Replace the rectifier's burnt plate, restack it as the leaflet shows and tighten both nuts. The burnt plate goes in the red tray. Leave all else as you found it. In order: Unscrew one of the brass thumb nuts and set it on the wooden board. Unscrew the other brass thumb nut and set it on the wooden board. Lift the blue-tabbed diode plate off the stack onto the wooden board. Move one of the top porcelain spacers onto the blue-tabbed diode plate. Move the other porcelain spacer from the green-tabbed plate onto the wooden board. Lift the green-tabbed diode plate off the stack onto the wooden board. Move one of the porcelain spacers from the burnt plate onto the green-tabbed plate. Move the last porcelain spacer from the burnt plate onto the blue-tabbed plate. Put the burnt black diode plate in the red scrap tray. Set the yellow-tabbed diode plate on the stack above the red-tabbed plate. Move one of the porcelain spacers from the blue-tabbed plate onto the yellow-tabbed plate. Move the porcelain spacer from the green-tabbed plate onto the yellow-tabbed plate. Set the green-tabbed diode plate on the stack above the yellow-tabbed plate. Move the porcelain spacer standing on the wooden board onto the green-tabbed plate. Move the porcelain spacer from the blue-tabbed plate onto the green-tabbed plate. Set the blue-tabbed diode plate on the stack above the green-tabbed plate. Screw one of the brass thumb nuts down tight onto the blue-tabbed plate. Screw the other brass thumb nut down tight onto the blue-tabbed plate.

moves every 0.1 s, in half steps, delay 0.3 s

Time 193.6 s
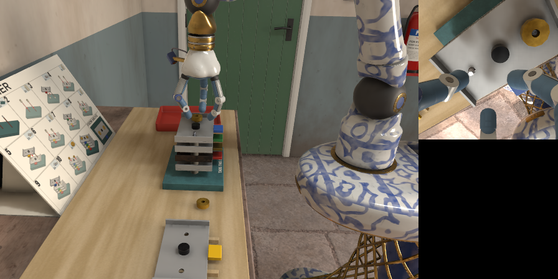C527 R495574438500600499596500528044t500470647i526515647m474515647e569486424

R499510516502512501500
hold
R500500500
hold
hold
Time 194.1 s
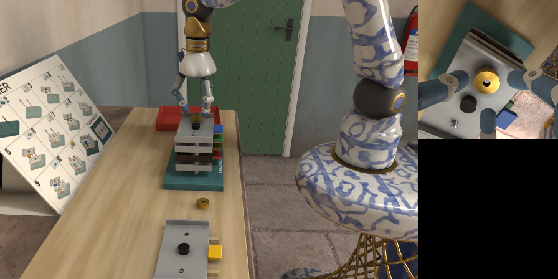C527 R493579451500600500600500500044t500470647i526515647m474515647e565488425

hold
R500506500500518500500t500506500i495497500m505497500
R498514499500534500500t500512500i490494500m510494500
R498518499500526500500t500513500i489494500m511494500
R501516498t500503499i496498499m503498499
R500510500t500508496i489494495m511494495
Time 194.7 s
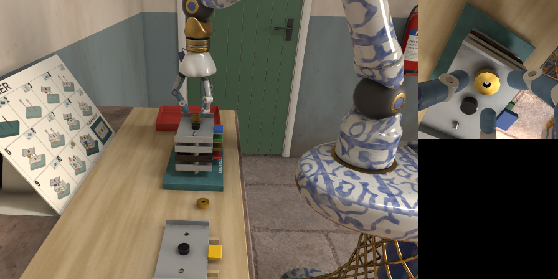C527 R493580451500600500600500492039t500473647i524514647m476514647e564489424

R500504500t500506498i493496497m507496497
hold
Rt500504499i494497498
Rm506497498
R500506500498492499500t500504498i493497497m507496497
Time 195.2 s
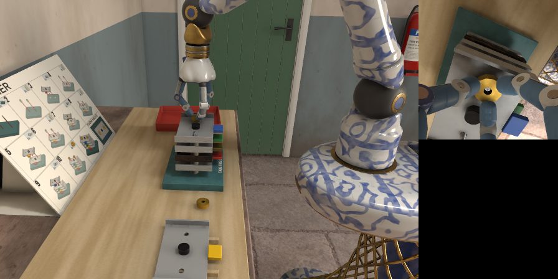C527 R493582450500600500599501484018t500483645i515508646m485509645e564489423

R500506500501450498500t500504498i492496496m508496496
R500506500501404498500t500505498i491495496m509496496
R498506499500382500500t500506497i490495495m510495495
R498506499500378500500t500507497i489494495m511495495
R501506498500376500500t500508497i488494494m512494494
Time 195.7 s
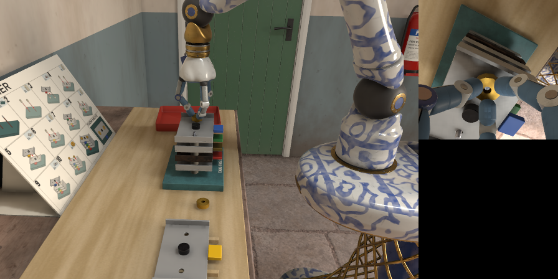C527 R493582450500600501600500508015t500485645i514507645m486507645e564488425

R501506498500376500500t500509496i487493493m513493493
R501506498501378498500i486492492m514492493
R501506498501378498500t500510495i484492491m515492492
R501506498500378500500t500511494i483491490m516491491
R501506498500376500500
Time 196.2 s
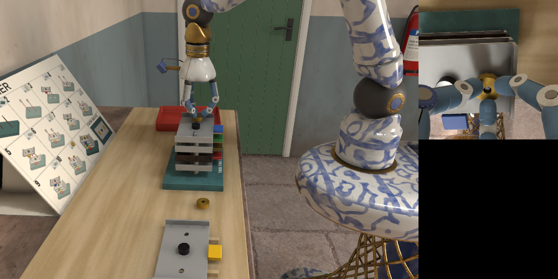C527 R493582450499600500536500593015t500485645i514507646m486508645e565487431

R501506498501378498500t500513494i481490489m518490490
R500506500499378497500t500513493i480489488m519489488
R502506501499376497500
R502506501500376500500t500514492i479488486m520488487
R502506501500376500500
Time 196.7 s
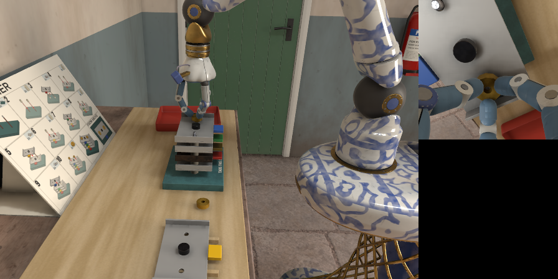C527 R493582450499600500432499573015t500486645i514508646m486508645e566487435

R502506501501378498500
R500506500501378498500
R500506500501378498500
R502506501501376498500
R502506501500376500500
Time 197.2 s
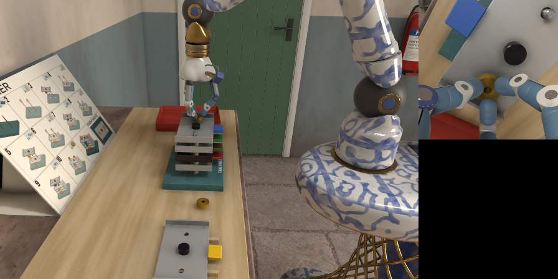C527 R493582450500600500405500470015t500486645i514508646m486508645e567486439

R502506501500378500500
R500506500501378498500
R500506500501376498500
R499506502500376500500
R499506502502380501500
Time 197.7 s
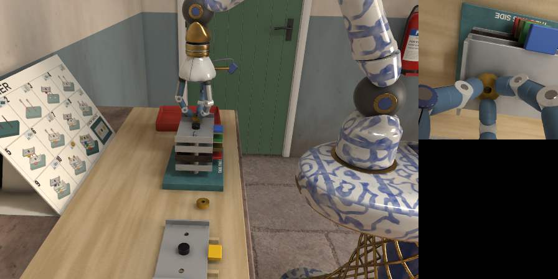C527 R493582450500600500485500401015t500485645i514507645m486508645e567486443

R500506500502386501500
R500506500500428500500
R497506501500472500500
hold
R498506499500498500500
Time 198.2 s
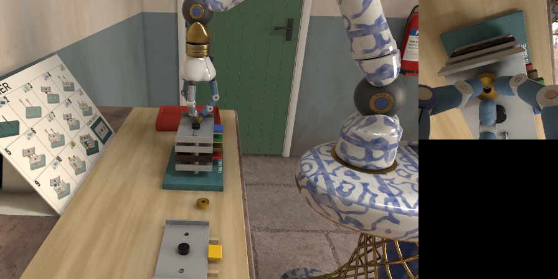C527 R493582450500600500579500438015t500485645i514507645m486507645e568487446

hold
Ri479489487
R498500499t500509495i485493491m514493491
R498496499500508500500t500499499i497499498m503499498
R498494499500548500500t500492501i505504501m494504501
R499494502500594500500t500491502i507505501m492505502
R499498502500616500500t500492502i507505501
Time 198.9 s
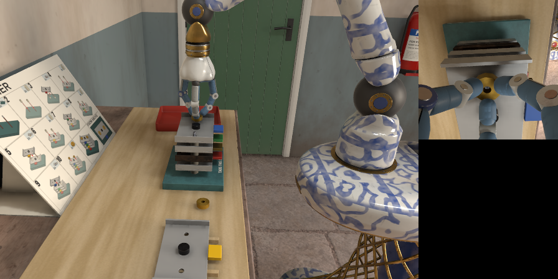C527 R493581450500600500581500442015t500485645i514507645m486507645e568487446

R500500500500618500500t500497501i503503501m496502501
R500500500500620500500i501501500m499500500
R500500500500622500500
R500500500500622500500
R500500500500618500500
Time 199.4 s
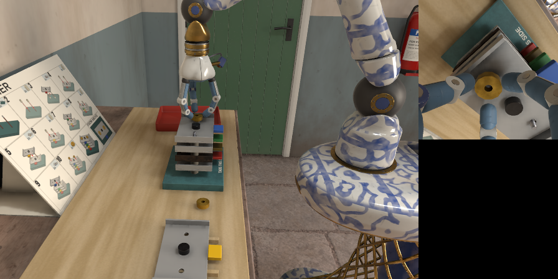C527 R493581450500600500505500400032t500476647i521512647m479512647e568486443

R502500501500620500500
R500500500500620500500
R500500500499620502500
R500500500499620502500
R500498500500620500500
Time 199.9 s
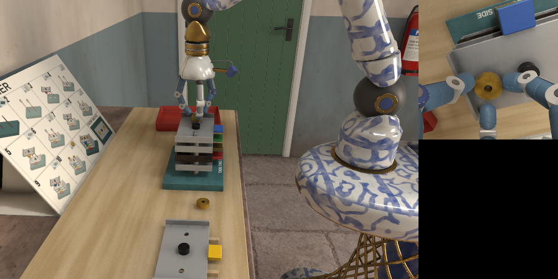C527 R493581450500600500412500452032t500476647i521512646m479512647e567486440

R500498500500620500500
R500500500500622500500
R502500501499622502500
R500500500499618502500
R500500500500620500500e495502479
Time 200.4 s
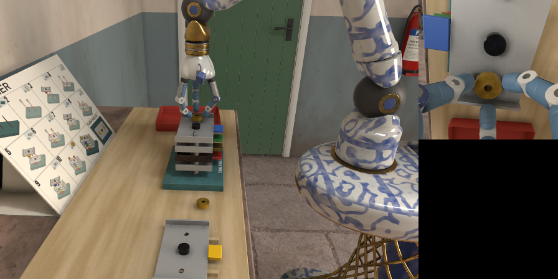C527 R493581450500600500419500559032t500476647i521512646m479512647e567486436

R500500500500622500500
R500500500500620500500
R502500501500620500500
R500500500500620500500
R500500500500618500500
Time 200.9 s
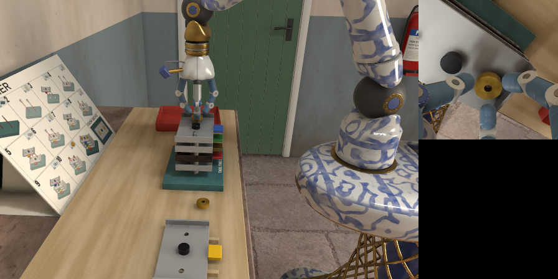C527 R493581450500600500518500598032t500476647i521512646m479512647e566487431

R500500500499618502500
R500500500499618502500
R500500500500612500500
R500500500500570500500
R500500500500526500500
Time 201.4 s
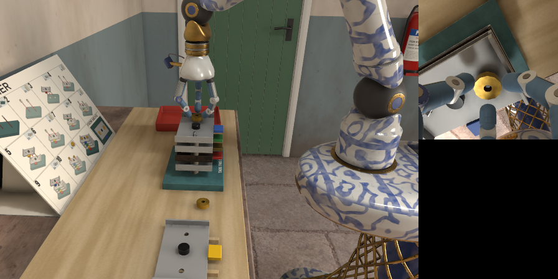C527 R493581450500600500596500527032t500476647i521512646m479512647e565488427

hold
hold
hold
R500506500t500505500i496498500m505498500
R500512500500492500500
R500508500500450500500t500505500i496498500m505498500
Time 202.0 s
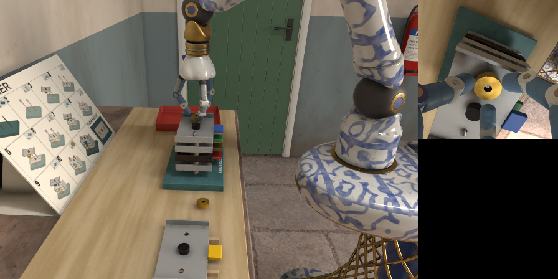C527 R493581450500600500599500485032t500476647i521512646m479512647e564488425

R500502500500406500500t500501499i499499499m501499499
R500500500500386500500t500507497i493494497m508495496
R500500500500380500500t500512494i487490492m515491491
R500500500500378500500t500516493i483488490m519489489
R500500500500378500500t500515493m518490490
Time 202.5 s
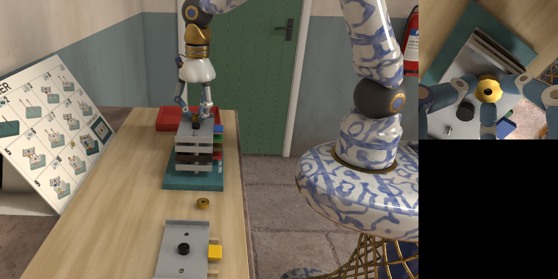C527 R493582450500600500595500530025t500479647i518511646m482510647e564488428

R500500500500378500500t500513494i486490492m515491492
R498504499500382500500t500505498i491494496m509494496
R498506499500380500500t500506498i490493495m510494495
R501506498500378500500t500507497i489493494m512493494
R501506498500378500500i488492493m513493493
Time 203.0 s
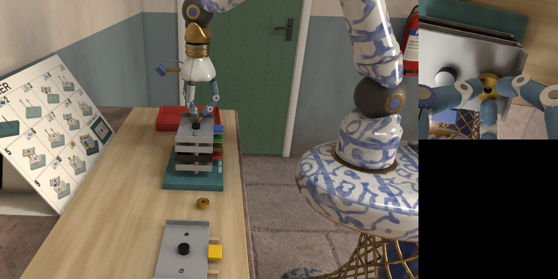C527 R493582450500600500513500599016t500486644i514509645m486508645e566487433

R501506498500380500500t500508496i487491492m514492492
R501506498501382498500
R501506498501380498500t500509495i486490491m515491491
R501506498501380498500
R501506498500378500500
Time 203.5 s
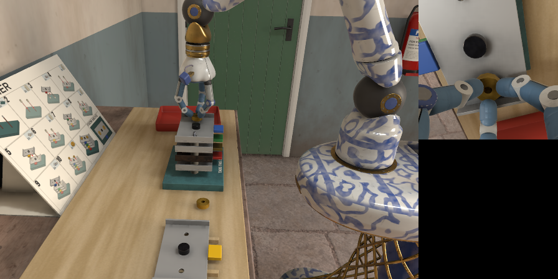C527 R493582450499600500417499555016t500486644i514510645m486508645e567486437

R503506499498378499500
R502506501501380498500
R502506501501382498500
R502506501501380498500
R502506501501380498500
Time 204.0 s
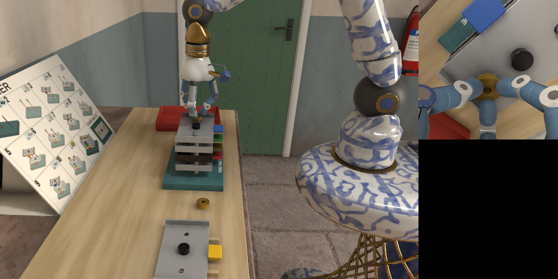C527 R493582450499600500409499458016t500485644i514510645m486508645e567486440

R502506501500380500500
R502506501500380500500
R502506501501378498500
R499506502501380498500
R499506502500388500500
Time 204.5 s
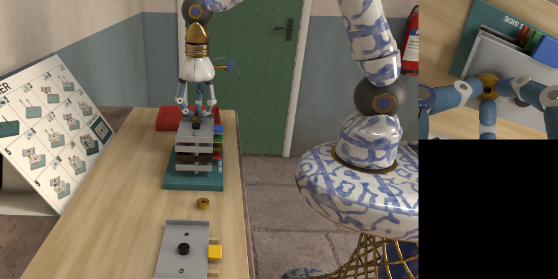C527 R493582450500600500497500400016t500485644i514509645m486508645e567486444

R499506502500430500500
hold
hold
hold
R499500502t500508496i488492493m513493493
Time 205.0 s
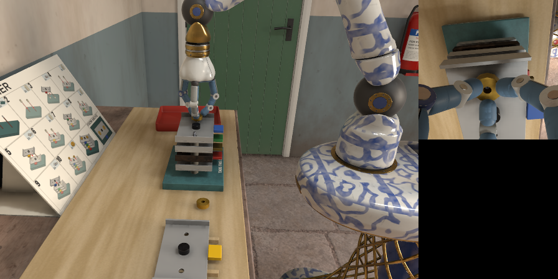C527 R493582450500600500582500443016t500485644i514509645m486508645e568487447

R499496502500508500500t500501499i495496497m506497497
R499494502500550500500t500494502i504501501m497502501
R499494502500596500500t500491503i506503502m493504502
R500498500500620500500i507504502m492504502
R500500500500622500500t500496501m495503501
R500500500500620500500i502501500
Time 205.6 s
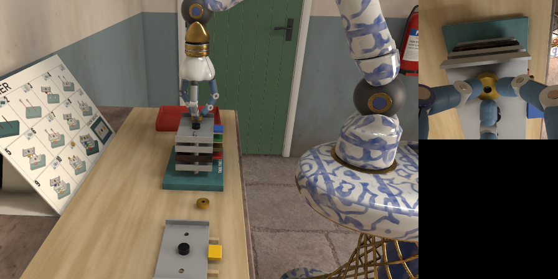C527 R493581450500600500566500425019t500483645i515509645m485509645e568486446

R502500501500620500500
R500500500500618500500
R500500500500618500500
R500500500500620500500
R500500500500622500500
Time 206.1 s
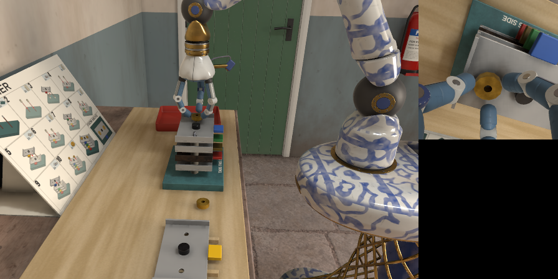C527 R493581450500600500461500408032t500477647i521512646m479512647e567486442

R500500500499620502500
R500500500499620502500
R500498500500620500500
R500500500500620500500
R500500500500620500500
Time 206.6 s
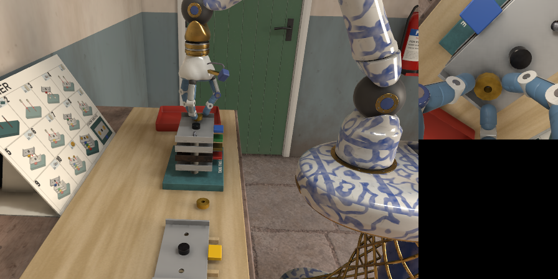C527 R493581450500600500400500495032t500477647i521512646m479512647e567486439

R500500500500620500500
R500500500499620502500
R502500501499618502500e497500479
R502500501500620500500
R500500500500620500500
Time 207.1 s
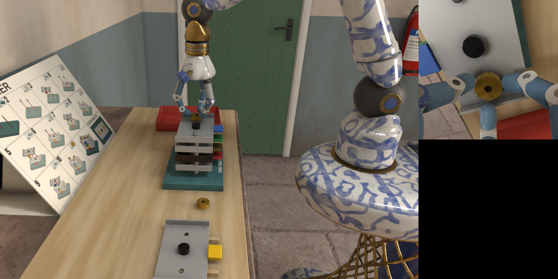C527 R493581450500600500453500588032t500477647i521512646m479512647e567486435

R500500500500620500500
R500498500500622500500
R500498500500622500500
R500500500500620500500
R500502500500618500500
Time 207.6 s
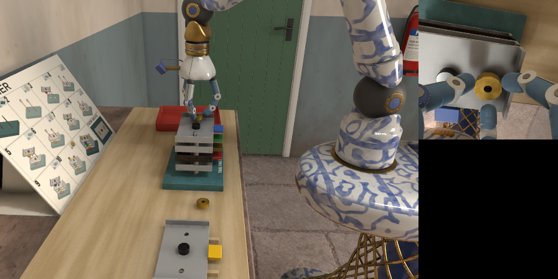C527 R493581450500600500559500581032t500477647i521512646m479512647e565487430

R500500500500612500500
R500498500500570500500
R500500500500524500500
hold
R500500500500500500500
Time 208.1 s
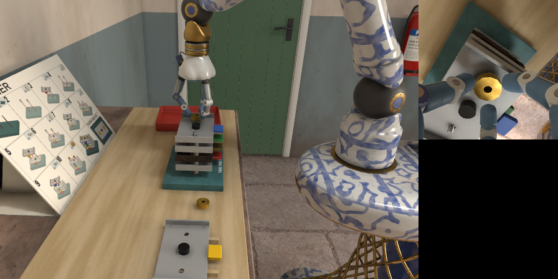C527 R493581450500600500600500495032t500477647i521512646m479512647e564488426

hold
R500500500t500503500i498499500m502499500
R500506500t500505500i497498500m504497500
R500512500500492500500t500505500i497498500
R500510500500450500500i497498500m504497500
R502504501500404500500t500502499i499500500m501499499
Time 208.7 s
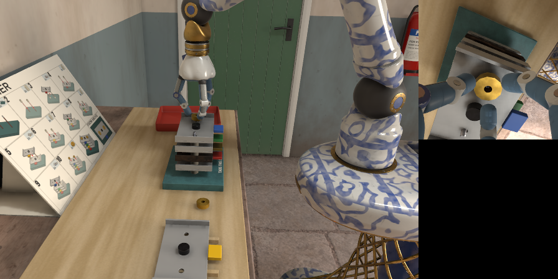C527 R493581450500600500599500484028t500479647i519511646m481511647e564488425

R502500501500382500500t500508497i493495497m509496496
R500500500500382500500t500514494i487490493m516492492
R500500500500380500500t500517491i483488490m519490489
R500498500500380500500i484488490
R500498500500380500500t500516492m517489490
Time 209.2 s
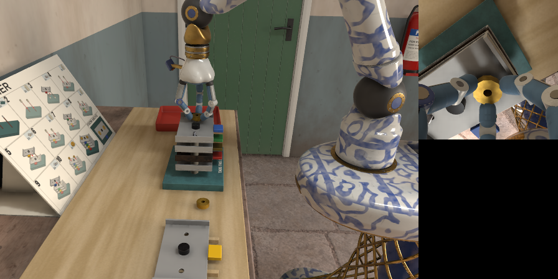C527 R493583450500600500579500561024t500480647i517511646m483510646e564487429

R500498500500380500500
R500498500500378500500
R500498500500378500500
R500498500500380500500
R500498500500378500500i485487491
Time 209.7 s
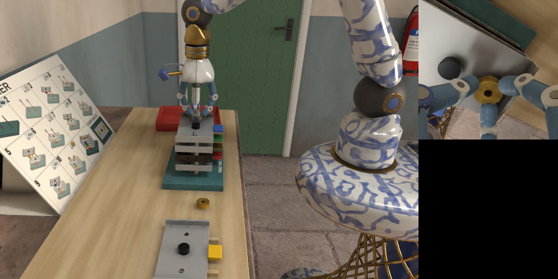C527 R493583450500600500480500598023t500481646i516511646m484510646e565487434

R500498500500380500500
R500498500500380500500
R500498500500380500500
R500498500501378498500
R500498500501380498500
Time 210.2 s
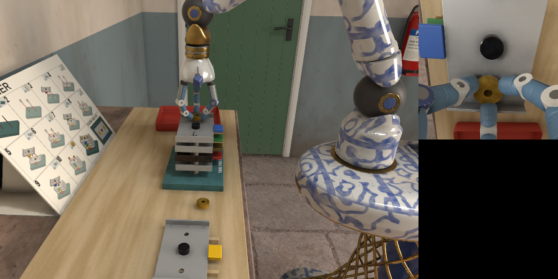C527 R493583450500600500407500536023t500481646i516511646m484510646e566486437

R500500500500378500500i486486491
R500500500500380500500
R500498500500380500500
R500498500500380500500
R502500501500380500500
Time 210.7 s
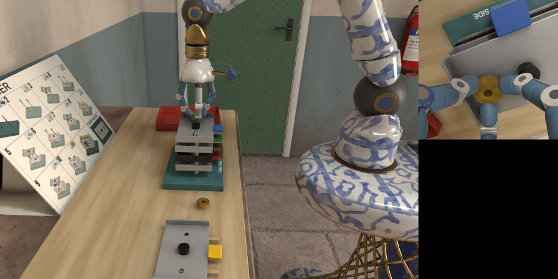C527 R493583450500600500428500431023t500481646i517510646m484510646e567486441

R502500501502378501500m515488491
R500498500502380501500
R500498500501380498500
R500500500501388498500
R500500500500430500500
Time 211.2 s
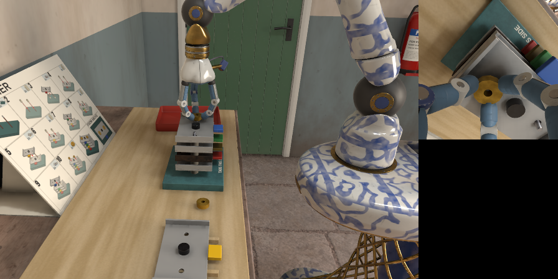C527 R493582450500600500541500409023t500481646i517510646m484510646e567486446

R500500500499474502500
Rt500514494i488488493m513489493
Rt500512495i491490494m509491495
R500498500t500509496i493492496m507493496
R500494500t500503499i497497499m503498499
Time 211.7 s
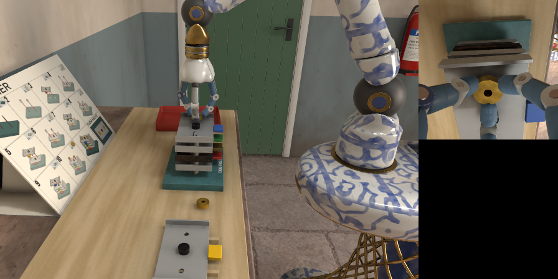C527 R493582450500600500582500443023t500481647i517510646m484510646e567487448

R500488500500510500500t500500499i500501500m500501500
R500490500500550500500t500499500i501501500m499501500
R500496500500594500500t500498500i502501500m498501500
R500500500500616500500t500496500m497501500
R500500500500620500500i502501500
R500500500500620500500m498501500
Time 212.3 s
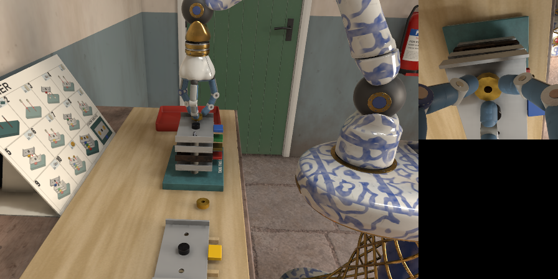C527 R493581450500600500566500425025t500480646i518511646m483511646e568486446

R499500502500620500500
R500498500500620500500
R500498500499622502500
R500500500499620502500
R500500500498622499500
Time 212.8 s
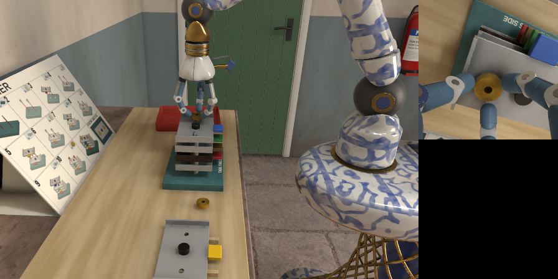C527 R493581450500600500461500408031t500476646i520512646m480512646e567486442

R500500500498620499500
R500500500500620500500
R502500501500620500500
R500500500500622500500
R500500500500620500500
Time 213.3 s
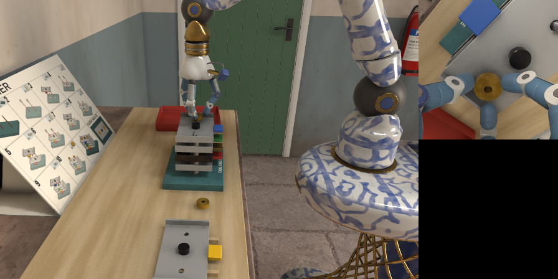C527 R493581450500600500400500495031t500476646i520512646m480512646e567486439

R500498500500620500500
R502500501499620502500
R502500501500620500500
R500500500500620500500
R498500499500620500500
